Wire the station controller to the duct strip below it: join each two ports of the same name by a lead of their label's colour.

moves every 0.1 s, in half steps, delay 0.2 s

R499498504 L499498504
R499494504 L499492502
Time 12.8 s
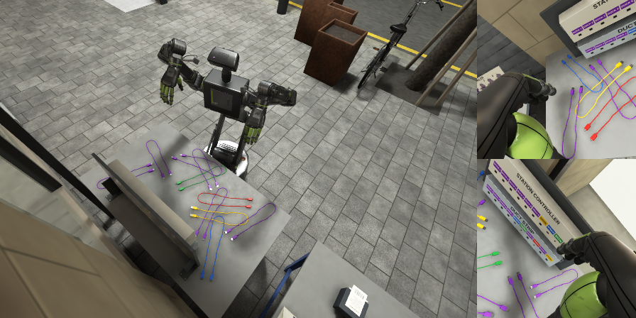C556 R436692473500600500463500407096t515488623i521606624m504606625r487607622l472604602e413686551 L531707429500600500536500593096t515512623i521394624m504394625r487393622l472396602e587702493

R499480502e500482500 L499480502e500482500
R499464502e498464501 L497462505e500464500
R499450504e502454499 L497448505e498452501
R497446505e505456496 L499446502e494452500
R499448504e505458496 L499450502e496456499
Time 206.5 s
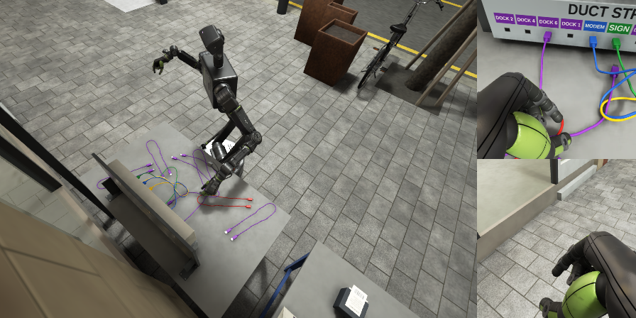C556 R357783647477580445408500538018t515524624i515570625m506544574r490540566l479539560e452790675 L467816400441579514522500597007t515469624i515437625m506456575r490460566l479461559e547779479

hold
L488518503
L479536506
L475540507
L478530504
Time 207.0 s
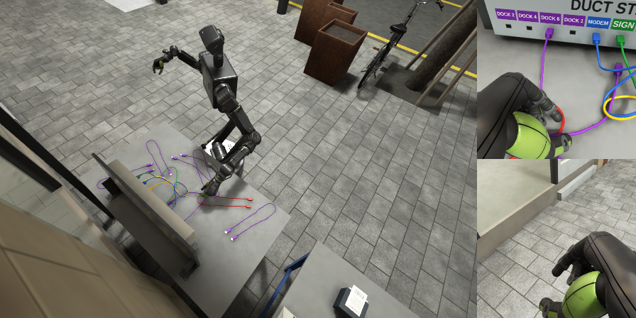C556 R357783647477580445408500538018t515524624i515570625m506544574r490540566l479539560e452790675 L466819401441580513522500598008t515469625i515437625m506456575r490460566l478461560e545781480

L487520504
L496512501
hold
hold
hold
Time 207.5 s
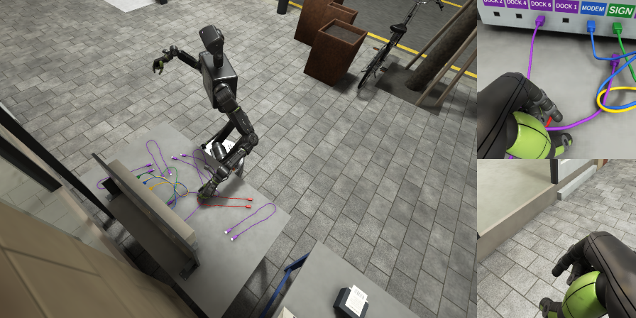C556 R357783647477580445408500538018t515524624i515570625m506544574r490540566l479539560e452790675 L462825401441580512521501598007t516469625i515437625m506456575r490460566l479461560e543783480

Lt498495500i500504501
hold
Lt499494500i501505500
L499506502t499494500i501508500
Lt499495500
Lt499495499i501507499
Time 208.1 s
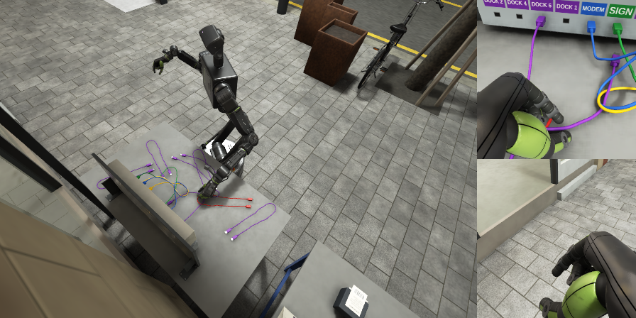C556 R357783647477580445408500538018t515524624i515570625m506544574r490540566l479539560e452790675 L462825401441579512521501598001t516464625i516441626m506456574r490460566l479461560e543783480

Lt499498499
Lt499489497i502513496m500500498r500500499l500500499
Lt500482493i503520492m500500497r500500497l501500497
Lt501476490i505525489m500500497
Lm500500497r500500497
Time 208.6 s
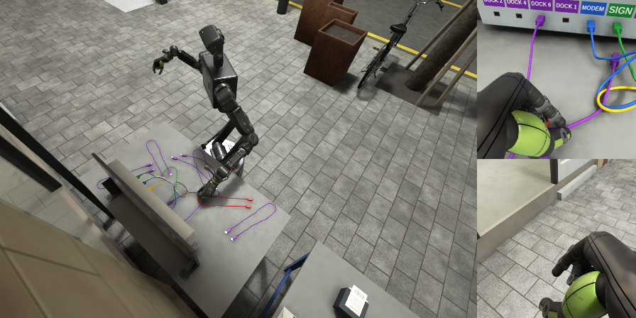C556 R357783647477580445408500538018t515524624i515570625m506544574r490540566l479539560e452790675 L462825401441579512521501598000t517462625i516447626m506456573r490460566l478461559e543783480

Lt500474490i503524489m500500497r500500497l501500498
Lt501474490m500500497l501500498
Lm500500497r500500497l500500498
L511500501m500500497r500500497l500500498
L526490503501498498500m500500497l500500498
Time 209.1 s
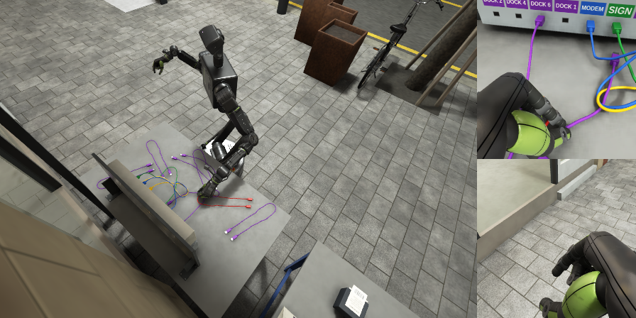C556 R357783647477580445408500538018t515524624i515570625m506544574r490540566l479539560e452790675 L462825401441579512521501598000t517462625i516447626m506456569r490460561l479461555e543783480

L541480505501496498500m500500497r500499497l500499498
L549476505500494500500t500478491i504522490m500500497l500499498
L553478504498494501500t500485495i503516494
L553482504500494500500t499487496i502514495m500499498r500499499l500499499
L552484502500494500500t499487496i502515495
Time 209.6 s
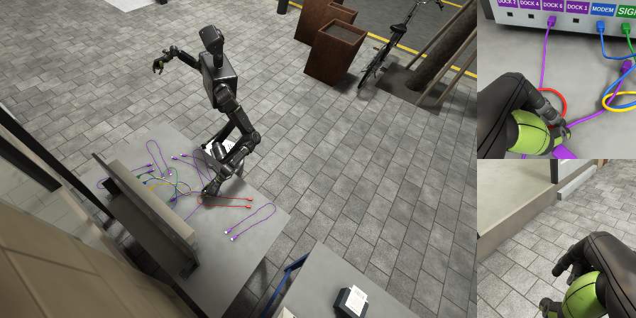C556 R357783647477580445408500538018t515524624i515570625m506544574r490540566l479539560e452790675 L471821402441580511518500598000t517461625i516446626m506456564r490459557l479460552e549781484

L554486502500494500500r499499499l500499499
L554486502500496500500r499499499
L554488500500496500500r499498499
L554490500500494500500
L554490500500494500500e520486519
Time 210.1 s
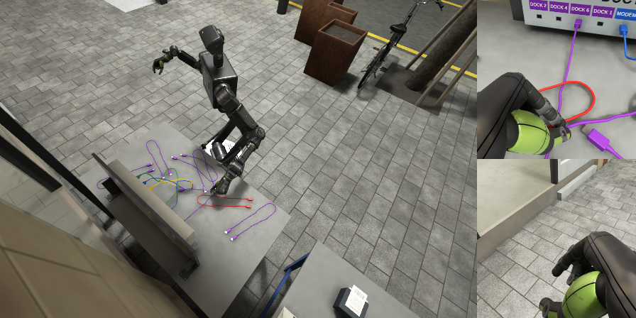C556 R357783647477580445408500538018t515524624i515570625m506544574r490540566l479539560e452790675 L484818403440580508514500599000t517462625i516447626m506455563r490458556l478458551e554778489

L552490500500494500500e519484518
L548492499
L535494499500496500500
hold
hold
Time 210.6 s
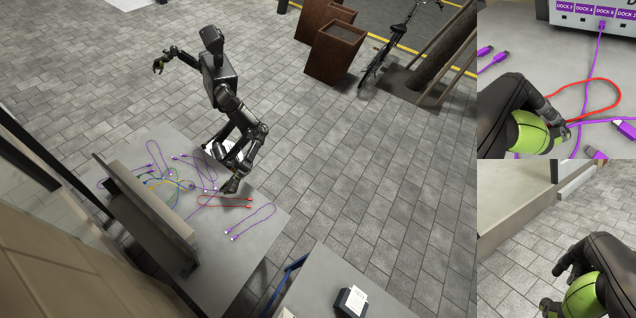C556 R357783647477580445408500538018t515524624i515570625m506544574r490540566l479539560e453790675 L498816402440580505509500600000t517462625i516447626m506455563r490457556l478458551e559775494

hold
hold
hold
L498500499
hold
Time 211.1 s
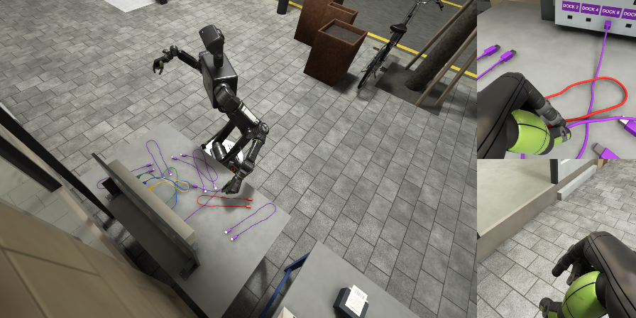C556 R357783647477580445408500538018t515524624i515570625m506544574r490540566l479539560e453790675 L500815402440580504508500600000t517462625i516447626m506455563r490457556l478458551e560775495

hold
hold
hold
hold
hold
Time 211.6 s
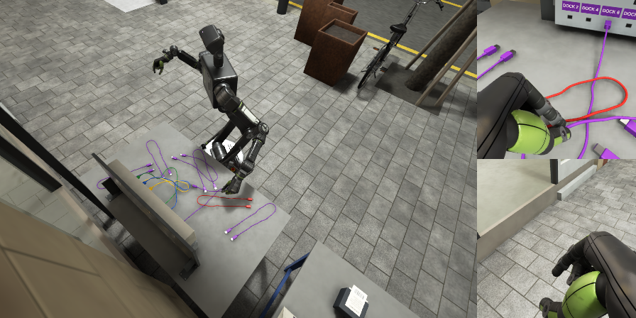C556 R357783647477580445408500538018t515524624i515570625m506544574r490540566l479539560e453790675 L500816402440580504508500600000t517462625i516447626m506455563r490457556l478458551e560775495

Le496508501
L496500501e477534508
Le456558514
L496500501e444566513
L496502501502500499500e436564509
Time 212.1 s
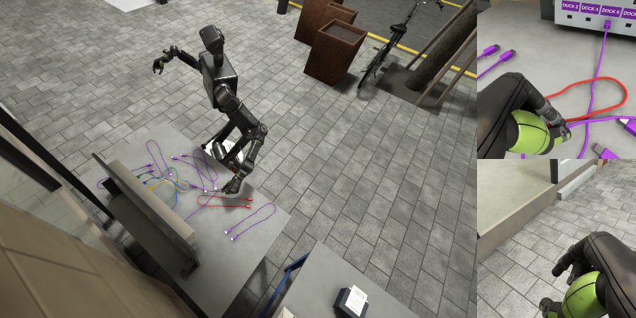C556 R357783647477580445408500538018t515524624i515570625m506544574r490540566l479539560e453790675 L500815402440580504508501600000t517462625i516447626m506455563r490457556l478458551e555781497

Le431558505
L496500501e427552499
L497500503500502500500e426546495
L497500503e423540492
L496500501e420534487
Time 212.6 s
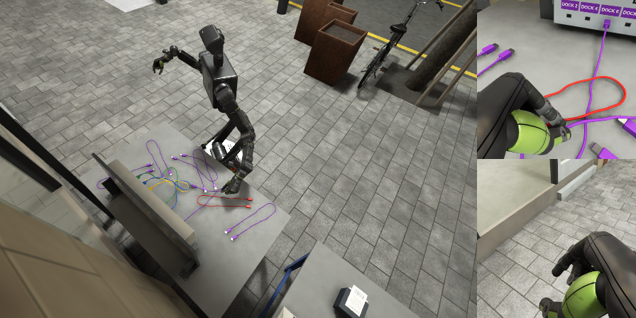C556 R357783647477580445408500538018t515524624i515570625m506544574r490540566l479539560e453790675 L500816402440580504508500600000t517462625i516447626m506455563r490457556l478458551e537797498

L496500499e419528483
L496500499e417520477
L496500501e416512475
L496498501502502499500e420506472
L496498501e423498467
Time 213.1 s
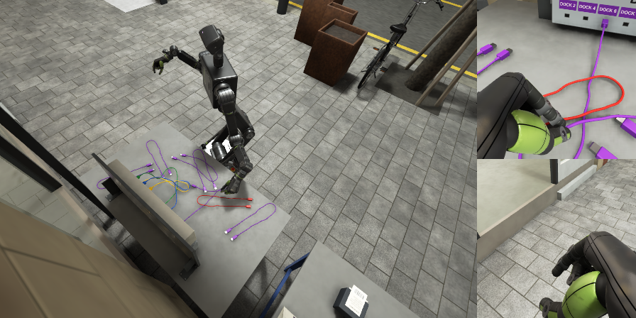C556 R357783647477580445408500538018t515524624i515570625m506544574r490540566l479539560e453790675 L500816402440580504507501600000t517462625i516447626m506455563r490457556l478458551e514803493

L496498499e423492467
L496498499500500500500e424486465
L498500499502502499500e436482462
L496500495514504498500e472478460
L497500490526508497500
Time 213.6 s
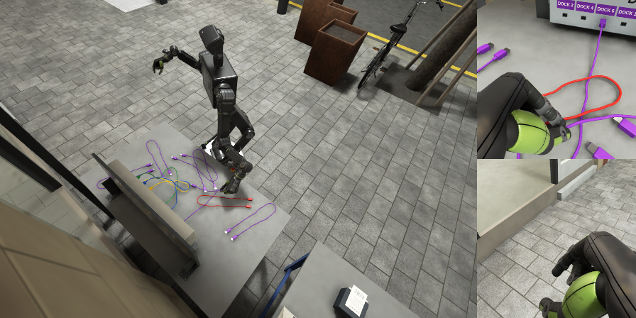C556 R357784647477580445408500538018t515524624i515570625m506544574r490540566l479539560e453790675 L500816402440580505508499600000t517462625i516447626m506455563r490457556l478458551e495801484

L499500488532510497500
L499502488534508495500
L499502488534508495500
L499502490532508495500
L497502490531510493500
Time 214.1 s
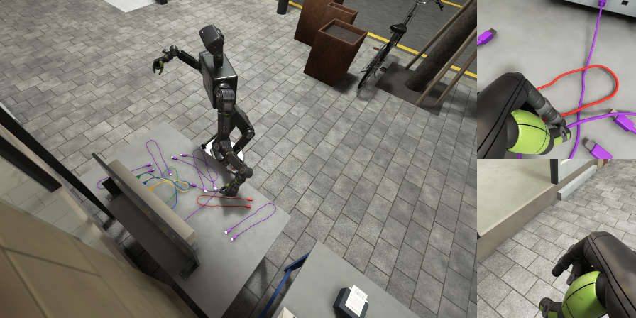C556 R357783647477580445407500538018t515524624i515570625m506544574r490540566l479539560e453790675 L499817400444576532515471595000t517462625i516447626m506455563r490457556l478458551e500794472

L495504489531510493500
L497502488533508493500
L497502490531508492500
L495502489531510492500t500485495i503515495
L493504491531510492500t499487495i502514495
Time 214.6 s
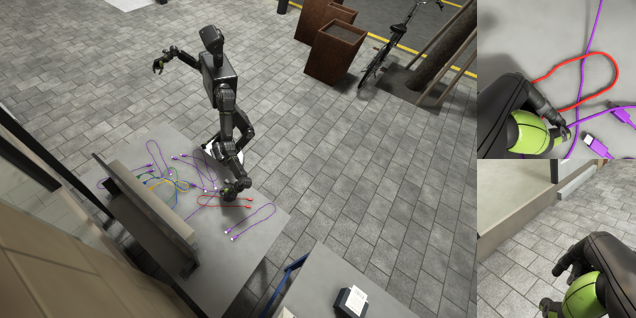C556 R357783647477580445407500538018t515524624i515570625m506544574r490540566l479539560e453790675 L499818398452566558519444580000t517462625i516447626m506455563r490457556l478458551e507782461

L496502493525506493500t499485495i502515495
L496502495519506493500t499483494i502518493
L493500496515506494500t500485495i503515494
L499498502513504496500i503515495
L502498506508500498500t500483494i503518493
